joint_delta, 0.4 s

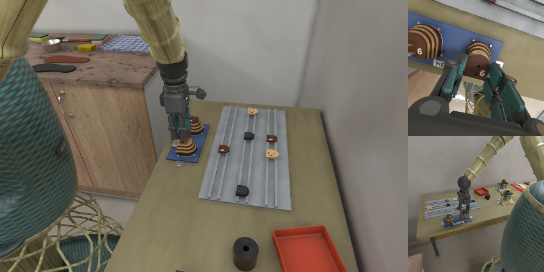R joints 138 3 51 121 -51 -44 100, 509 124 84, 1 0 -100, -29 -96 0, 40. Torso joints 528. Base. Camera 535 -573 591, 5 79 -61, 99 -10 -4

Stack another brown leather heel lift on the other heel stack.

R490491491502485515512494 B500500500
